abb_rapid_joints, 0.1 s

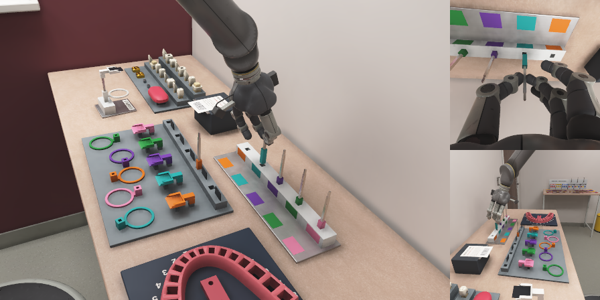R joints -14 55 8 81 -4 26 -115, 746 276 988, 30 23 -93, -56 83 2, 0, tips 0 -13 177, 30 39 179, 0 10 177, -30 25 178. Torso joints 926. Base. Camera 722 -516 1463, -8 83 -56, 99 12 4
MoveAbsJ [-14.2,55.3,7.9,81.4,-4.2,26.4,-115.2], vmax, fine, tool0;
g_MoveTo 0.0;
Set_thumb [0.0,-13.4,176.6];
Set_index [30.3,39.2,178.5];
Set_middle [0.0,9.9,176.6];
Set_ring [-30.3,24.9,178.1];
Set_torso [925.9];
Set_base [0.0,0.0,0.0];

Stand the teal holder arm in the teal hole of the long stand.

MoveAbsJ [-14.3,55.7,7.7,81.2,-4.3,26.1,-115.0], vmax, fine, tool0;
Set_thumb [0.0,-0.9,171.2];
Set_index [30.3,38.9,178.5];
Set_middle [0.0,-10.9,165.8];
Set_ring [-30.3,24.7,177.7];
